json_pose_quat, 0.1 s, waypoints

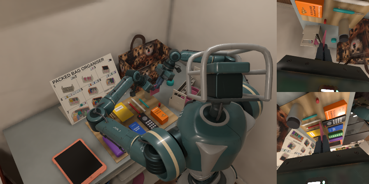R 483 -122 210, 1 51 -86, -100 1 0, 3. L 484 -88 211, -1 -64 -77, 100 -2 0, 3. Base. Camera -213 490 1102, 58 -40 -72, -56 -83 1
{"right": {"position": [0.483, -0.122, 0.210], "rotation": [0.188, -0.679, 0.686, 0.183], "gripper": 0.003}, "left": {"position": [0.484, -0.088, 0.211], "rotation": [0.240, 0.671, 0.658, -0.243], "gripper": 0.003}, "base": [0.000, 0.000, 0.000]}

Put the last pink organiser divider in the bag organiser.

{"right": {"position": [0.482, -0.122, 0.211], "rotation": [0.184, -0.679, 0.687, 0.182], "gripper": 0.000}, "left": {"gripper": 0.046}}
